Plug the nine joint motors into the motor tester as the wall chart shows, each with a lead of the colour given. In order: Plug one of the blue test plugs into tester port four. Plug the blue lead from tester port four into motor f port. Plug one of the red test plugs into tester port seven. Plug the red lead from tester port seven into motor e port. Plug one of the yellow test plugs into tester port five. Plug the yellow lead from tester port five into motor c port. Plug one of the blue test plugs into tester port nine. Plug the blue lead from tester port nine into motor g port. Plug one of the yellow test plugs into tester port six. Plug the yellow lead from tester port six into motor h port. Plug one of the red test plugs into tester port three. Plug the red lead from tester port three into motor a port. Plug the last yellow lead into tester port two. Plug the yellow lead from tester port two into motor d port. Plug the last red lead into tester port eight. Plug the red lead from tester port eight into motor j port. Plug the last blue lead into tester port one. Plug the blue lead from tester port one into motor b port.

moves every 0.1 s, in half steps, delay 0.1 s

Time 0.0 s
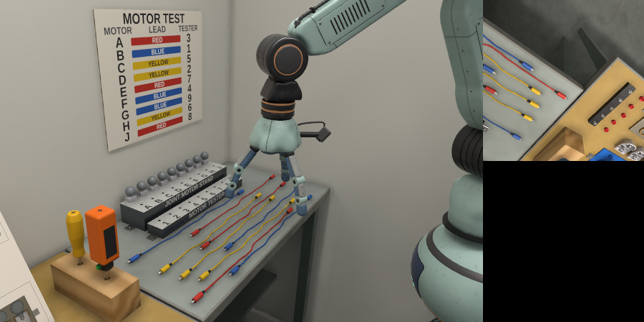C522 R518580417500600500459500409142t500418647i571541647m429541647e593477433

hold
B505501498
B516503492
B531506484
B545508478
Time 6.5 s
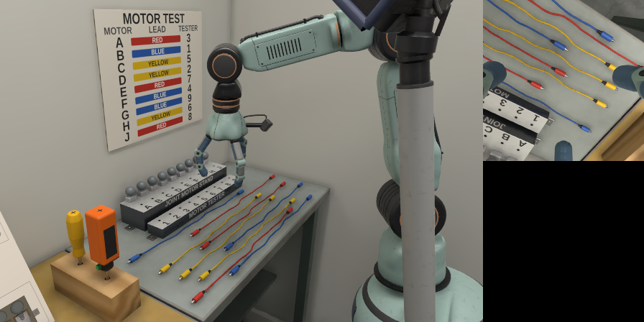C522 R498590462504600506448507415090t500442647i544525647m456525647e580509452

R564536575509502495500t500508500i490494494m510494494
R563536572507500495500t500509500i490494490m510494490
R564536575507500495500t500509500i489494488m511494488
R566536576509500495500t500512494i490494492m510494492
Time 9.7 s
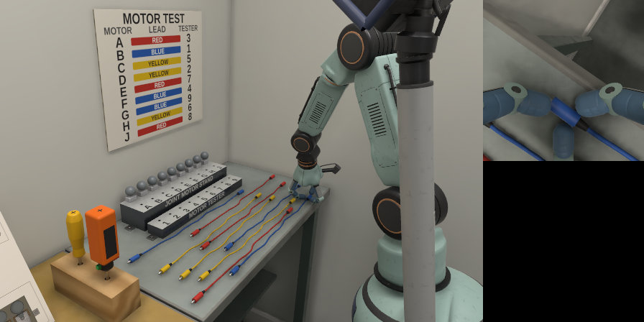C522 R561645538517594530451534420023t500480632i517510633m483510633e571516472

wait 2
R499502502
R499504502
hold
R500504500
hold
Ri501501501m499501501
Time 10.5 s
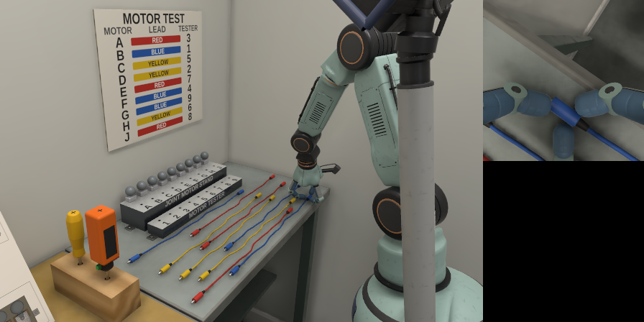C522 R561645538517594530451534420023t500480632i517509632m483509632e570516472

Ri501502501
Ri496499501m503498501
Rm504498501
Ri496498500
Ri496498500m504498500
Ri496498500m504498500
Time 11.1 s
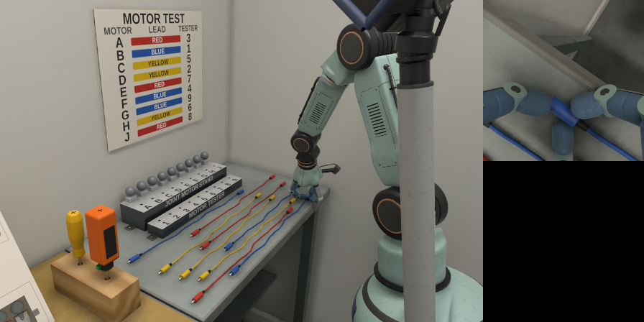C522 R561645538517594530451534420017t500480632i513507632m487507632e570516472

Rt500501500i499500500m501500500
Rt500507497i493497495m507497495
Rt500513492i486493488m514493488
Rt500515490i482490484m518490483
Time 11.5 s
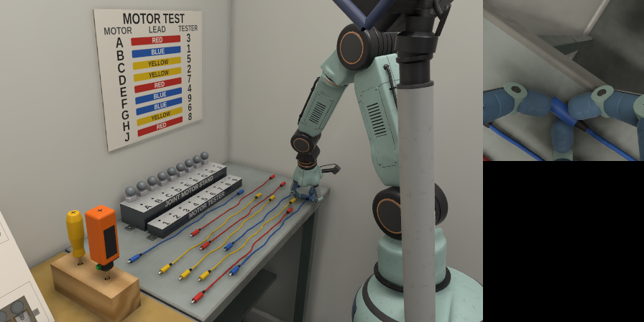C522 R561645538517594530451534420013t500481632i512506632m489506632e570516472

Rt500513492m518490485
hold
Ri483491486m517491486
R498502499m517492486
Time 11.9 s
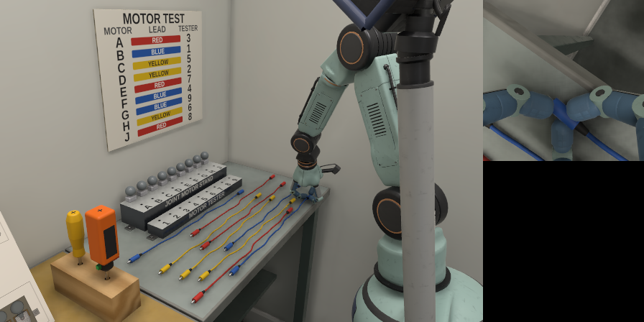C522 R561645538517594530451535420012t500482631i511505631m489505631e570516472

R498492499
R496480494
R489462481
R484454473
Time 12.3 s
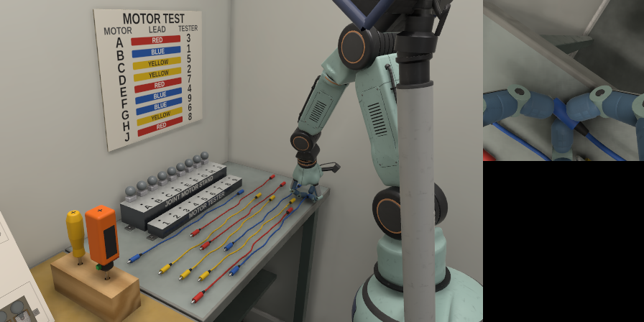C522 R561643538517594530451534420011t500483632i511505631m489505631e571515470

R487468481
hold
hold
hold
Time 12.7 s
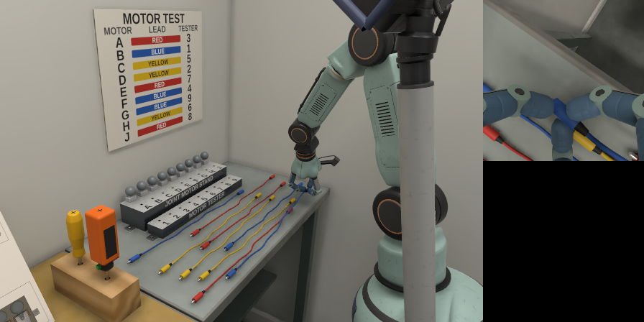C522 R558636534517594530451535420011t500483632i511505631m489505631e574512464

hold
Rt500507503i482492486
Rt500507506i488495492m511495492
hold
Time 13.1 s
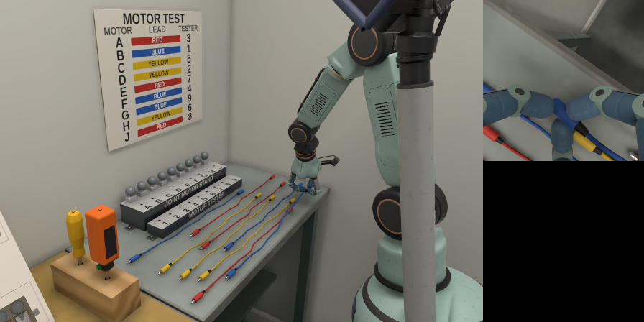C522 R558636534517594530451534420010t500484635i511504631m489504631e574512464

Rt500505502m513497492
Rt500505501
Rt500505502i488497492
Rt500505501m513497491
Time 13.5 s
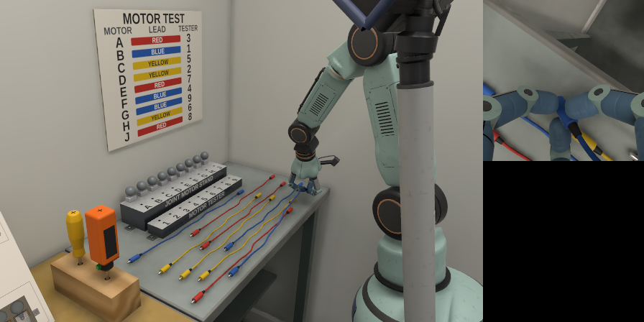C522 R558636534517594530451534420009t500487640i512504632m488504632e574512464

hold
hold
hold
hold
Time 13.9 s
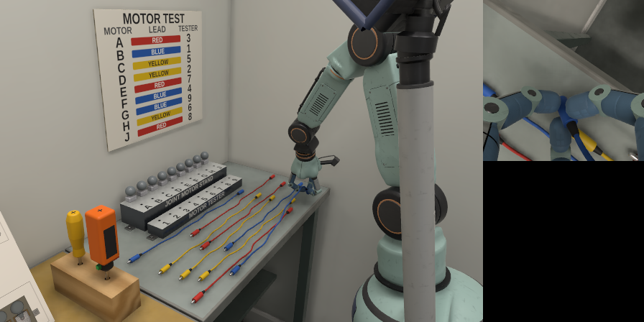C522 R558636534517594530451534420008t500488642i512504632m488504632e574512464

hold
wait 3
R495492496497504501500
R486480491496508503500
R473464483494516504500
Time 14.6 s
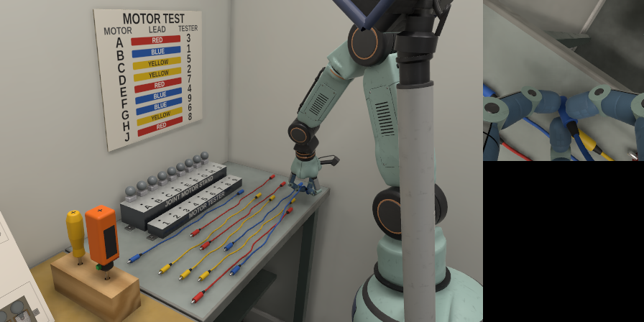C522 R558636533518594529450534420008t500488642i512504632m488504632e574512464

R463450471490526506500
R455438465489532508500
R449430462489534510500
R449428462488534512500
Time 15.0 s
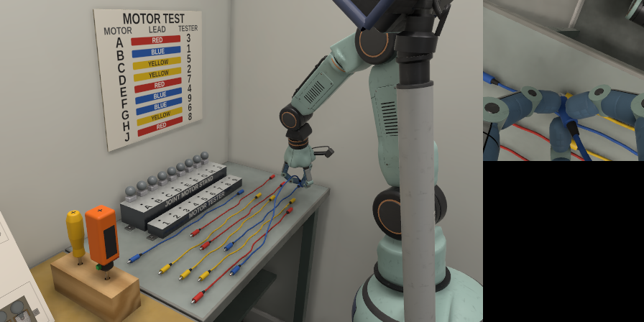C522 R549623526517597519433526430008t500489642i512504632m488504632e578510457

R449430462488534512500
R447430462489534513500
R447430462490536515500
R445434463490536515500
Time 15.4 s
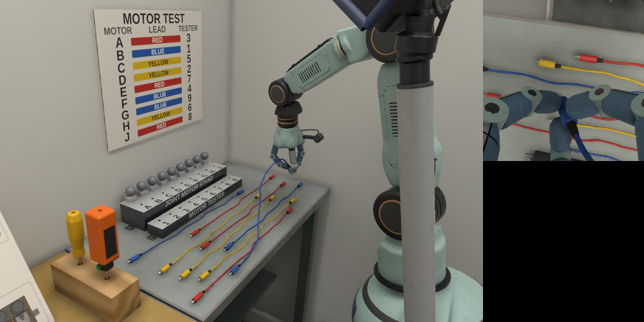C522 R539610519513599510418516445008t500489642i512504632m488504632e581509453

R441444465491534514500
R434462471491534514500
R425478475492536516500
R416494480495536515500
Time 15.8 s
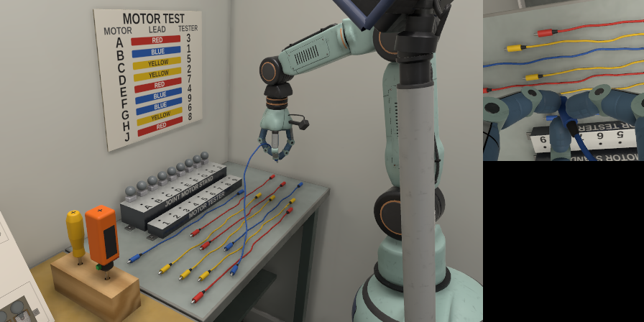C522 R526598511504600502405504468008t500489642i512504632m488504632e582508451

R410506484497536516500
R408514485499534517500
R405514486500534518500
R407514487500534518500
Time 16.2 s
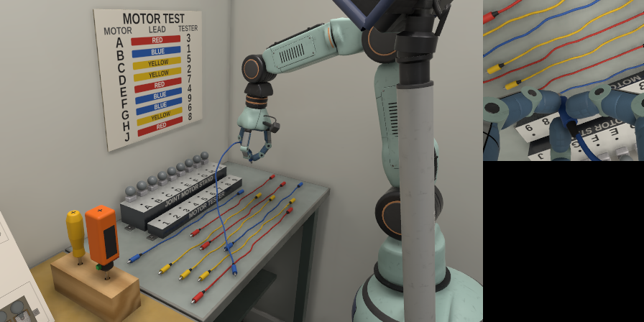C522 R507598507493600500400493494008t500489642i512504632m488504632e577510456

R407516487500536518500
R408520489502536519500
R412524494503534517500
R422536505506534516500
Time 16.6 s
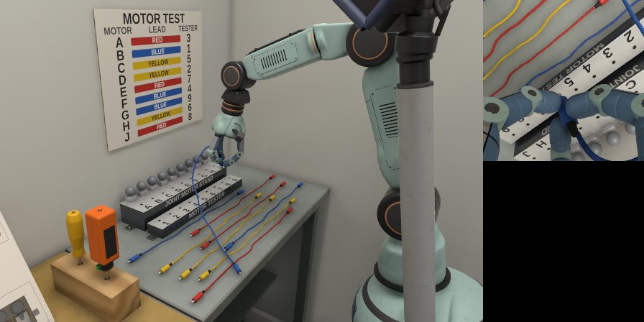C522 R486602504481598504404481520008t500489642i512504632m488504632e569513459

R431550516506534516500
R440558523506532516500
R452562526507528514500
R466560519505518509500
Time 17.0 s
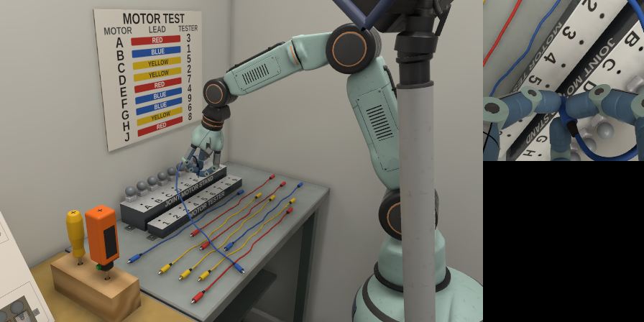C522 R471611506473595513414470542008t500489642i512504632m488504632e559517463

R481554513503508504500
R489548508
R493538505
R496522503
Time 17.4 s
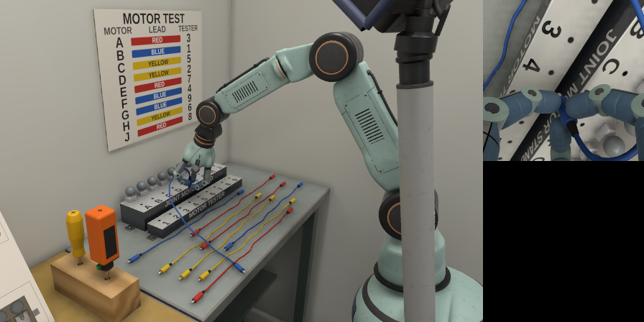C522 R465623509471594518419466549008t500489642i512504632m488504632e552522466

R499508502
hold
hold
hold
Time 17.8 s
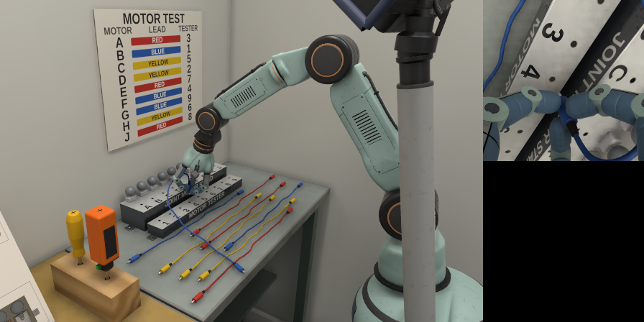C522 R465626510471594518419466548008t500489642i512504632m488504632e551523466

hold
R500512500501500503500
R500526500
R500528500
R500520500
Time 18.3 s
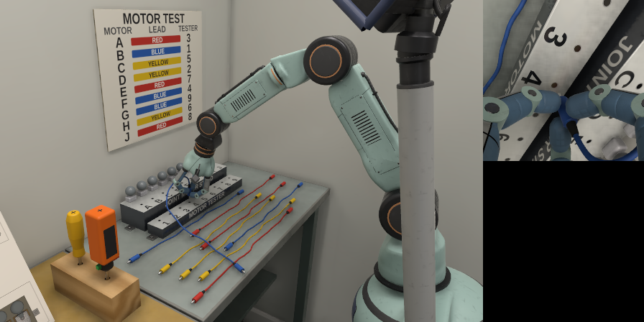C522 R465630510470594518420465548008t500489642i512504632m488504632e550523467

R500510500
hold
R500500500
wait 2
R500502500
R500506500
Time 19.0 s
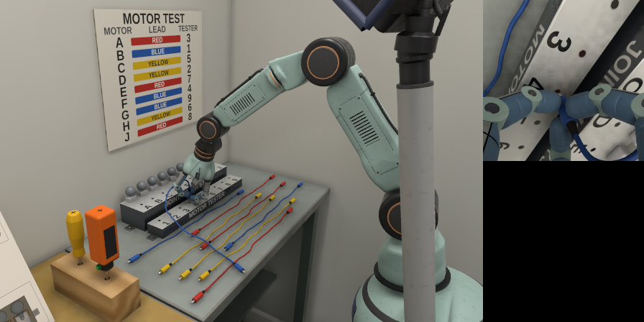C522 R465632510470594518420465548008t500489642i512504632m488504632e549524467

R500508500
R500506500
R500506500
R500508500
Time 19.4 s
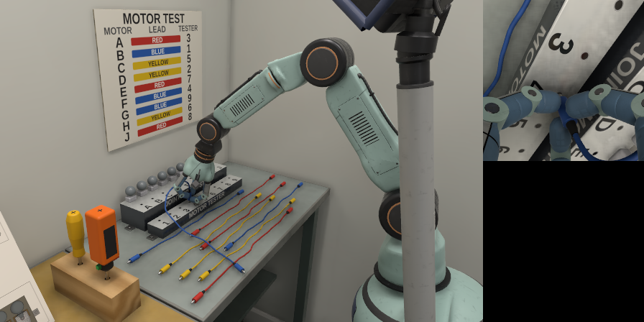C522 R465633510470594518420465548008t500488642i512504632m488504632e549525468

R500510500
R500512500
R500512500
R500514500
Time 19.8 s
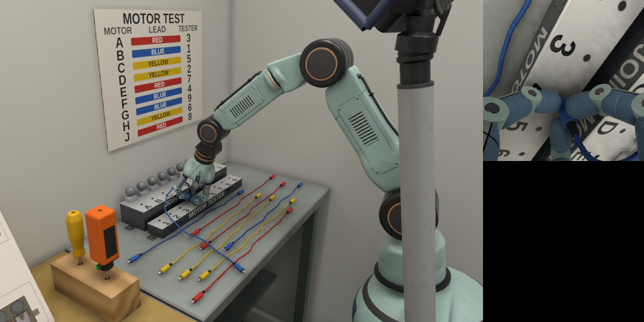C522 R465634510469593518420464548008t500489642i512504632m488504632e548525468

hold
hold
hold
R497508501497500496500t500491492i503505501m496505501
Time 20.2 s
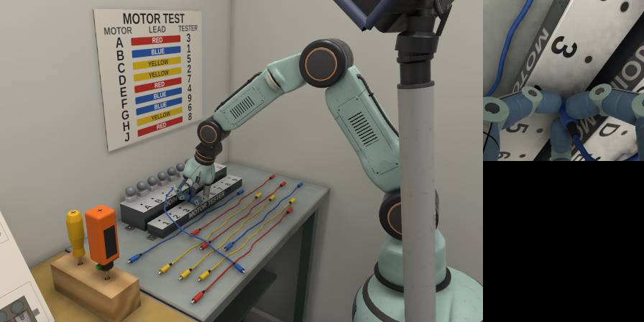C522 R465634510469593518420464548008t500489642i512504632m488504631e548525468

R496506503494500490500t500489490i503506501
R494504504490502484500t500492489i504506502m495506502
R494496504487500481500t500499496i503504501
R495492502489500481500t500502501i501500501m499500501
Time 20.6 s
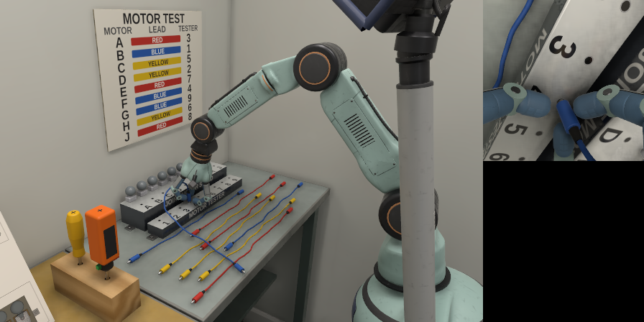C522 R464635510478597513418474551022t500480630i515510633m484510632e545528469

R495494502491500482500i500499500m501499500
R496496503493500488500i499498500
R496498503495500493500t500501500
Rt500501500
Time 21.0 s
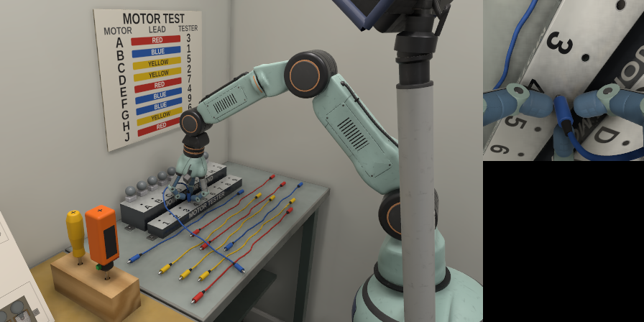C522 R464634511488599507415487552020t500482633i515509633m485509633e541532472

hold
Ri500500499
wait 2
Rt500505500i496498500m505497500
hold
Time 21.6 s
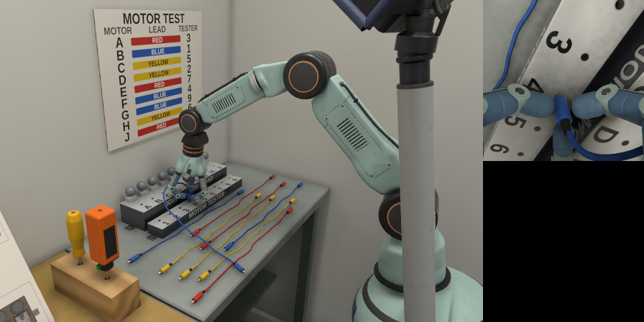C522 R464634511489599506415487552018t500483633i514508632m485509633e540533472

Rt500505500i496498501m505497500
R501502498t500504500i500500501m505497500
Rt500500499i499500499m501499499
Rt500507495i490494493m510494492
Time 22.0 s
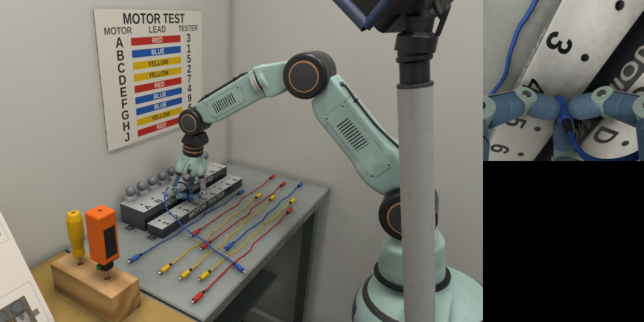C522 R464634510489599506415487552009t500488633i512507633m490506634e540533472

Rt500513491i482490486m517490485
hold
R497500501t500514490i482490485m518490485
Rt500515489i481489484m519489483
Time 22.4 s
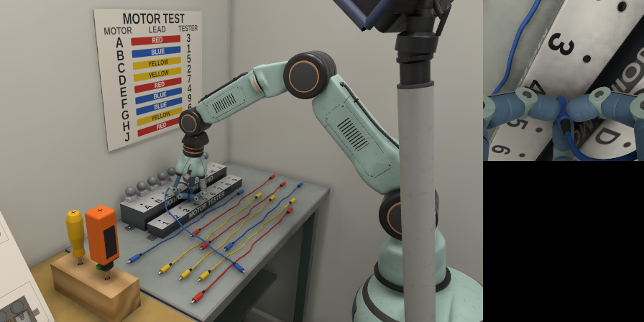C522 R464634510489599506415488552007t500488632i510506632m491505632e540533472

Rt500517487i479488481m521488480
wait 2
R497504501
R499508502
R500512500
R498516499
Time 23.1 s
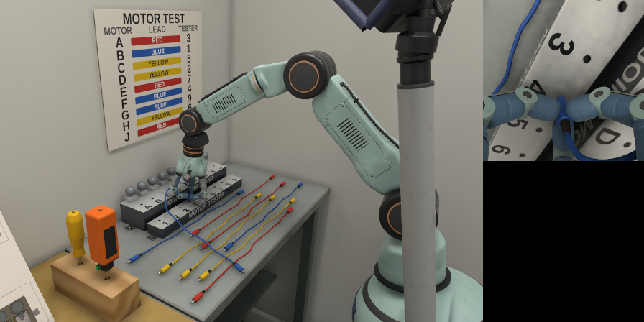C522 R464634510489599506415488552006t500488632i510505632m491505632e540533472

R497518501
R499520502
R499522502
R500520500
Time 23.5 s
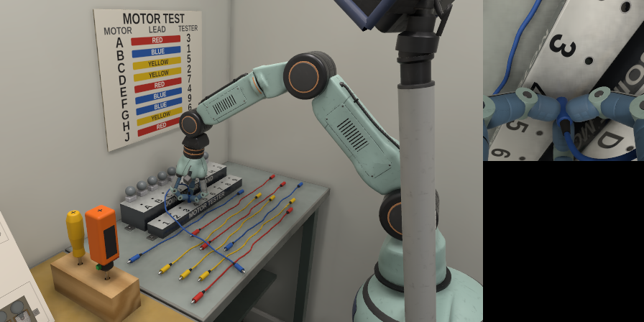C522 R464635510489599506415487552006t500488632i510506632m490505632e540533472

hold
hold
R498514499t500516488i480488482m521488481
R500508500t500511492i485491488m515491487
R500502500t500500498i497498497m503498496
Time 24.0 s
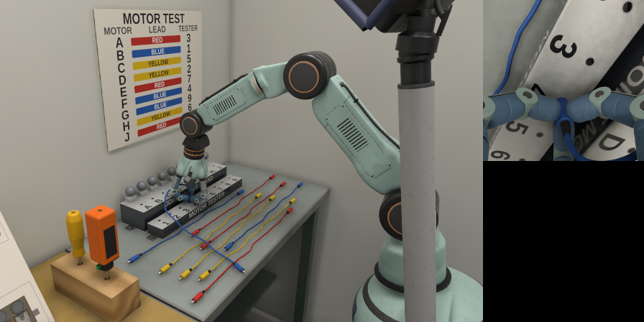C522 R464636510489599506415487552007t500488632i510506631m490506632e540533472

R501494498t500493501i506504501m493504500
R504480497t500491501i508505501m492505501
R506462496i508505501m492505501
R510454494501502498500t500497500i506504501m496502501
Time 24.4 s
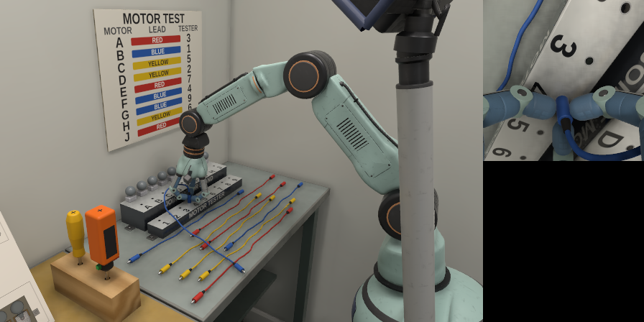C522 R465634510489599506415488552017t500483632i514508632m486508632e541532472

R518448491497504496500i504502501m499501500
R534444479493508492500i501500500m501500500
R552440465493510488500i498499500
R558460443492512485500
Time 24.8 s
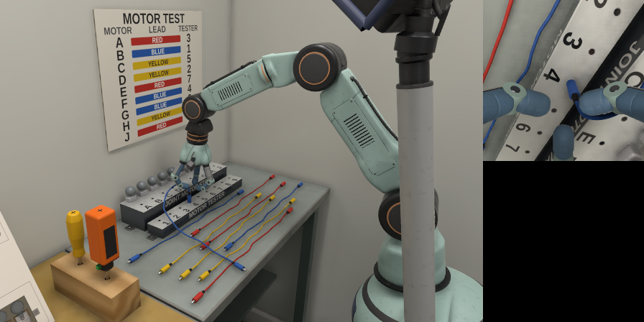C522 R469623507492600504417491555026t500479632i520511633m482510632e546527469

R557488423490514484500
R548504412489512486500
R543508405489512486500
R539510404487512485500
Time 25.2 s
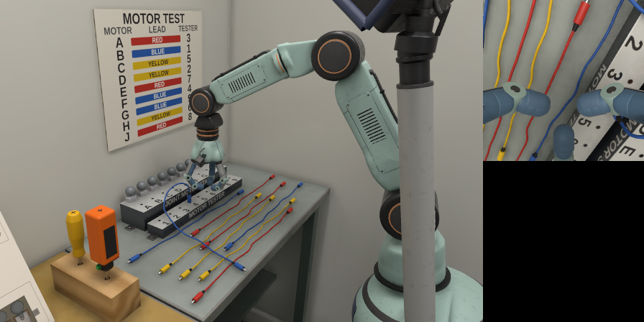C522 R481618492502600498422503562025t500479632i517510633m483510632e554520463

R538510401486512487500
R538510403486512487500
R539510405486512487500
R539510405486512487500
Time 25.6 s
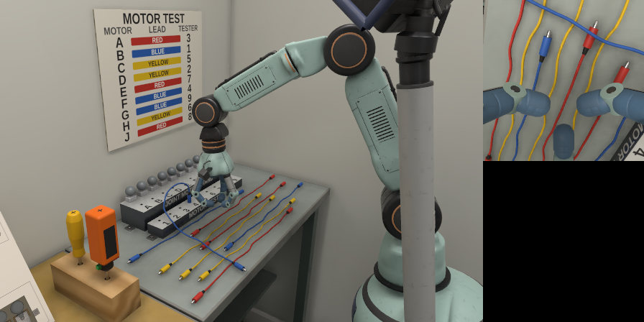C522 R490620471511599489429515568024t500479632i517510633m483510632e558517458

R538516407486514487500
R532536420487514489500
R526554437487512489500
R518554458488508492500
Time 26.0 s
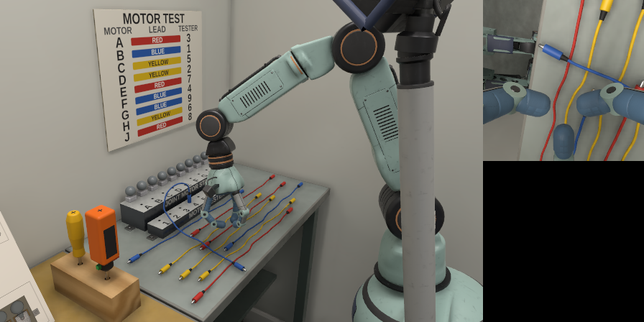C522 R498624451518596480437527573024t500479632i517510633m483510632e559516455

R509540476491506496500
R503520488
hold
hold
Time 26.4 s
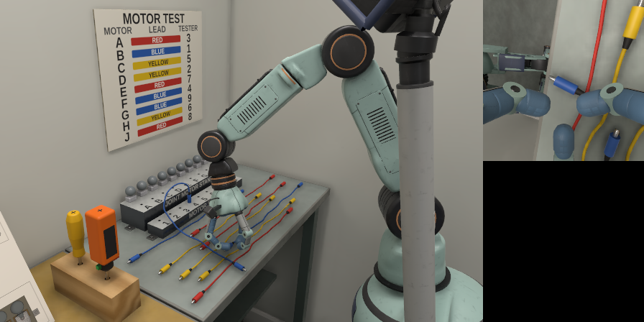C522 R501633445521594473442534574024t500479632i517510633m483510632e555518455

hold
R504514497500494500500
R508526493500486500500
R510534489500482500500
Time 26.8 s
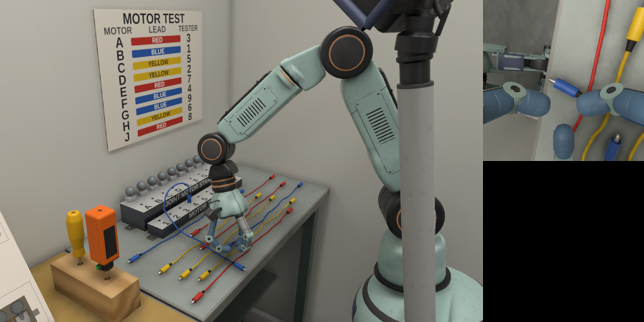C522 R502635444522594473440534572024t500479632i517510633m483510632e554518455

R510536489500482500500
R506532492500486500500
R504526495500492500500
R503524499
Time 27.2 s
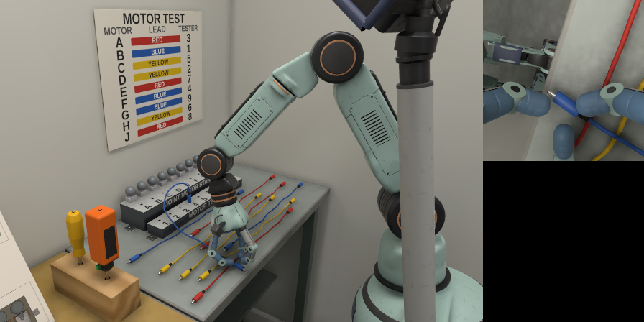C522 R504642442525594476432535564024t500479632i517510633m483510632e550521455

R500520500
R500512500
hold
hold
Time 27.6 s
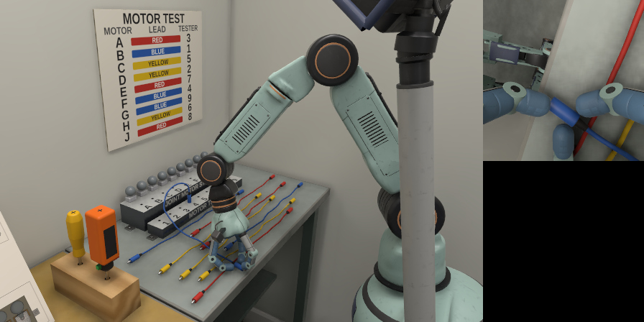C522 R504645442525594476431534564024t500479632i517510632m483510632e547522455

Rt500504500i496498500m504498500
hold
Rt500499500
Ri496498500m504498500
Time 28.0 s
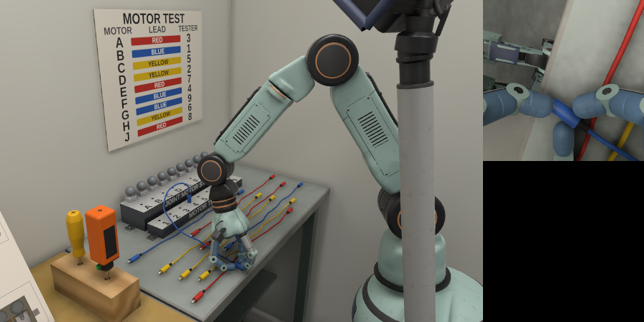C522 R504645442525594476431534564018t500482632i514508632m486508632e547522455

Ri496498501m504498501
Rm499500501
Rt500504499i496499498m503498498
Rt500511495i489495491m511494491
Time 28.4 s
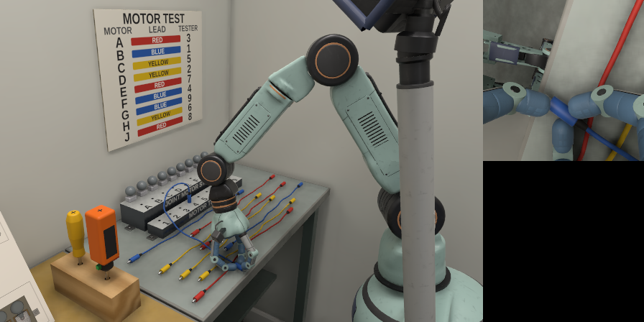C522 R504645442525594476431534564016t500479632i512506633m487506633e547522455

Rt500515492i484492486m518491486
Rt500512493i485492488m515492488
Rt500512493m516492488
Rt500512493i484492487m517491487
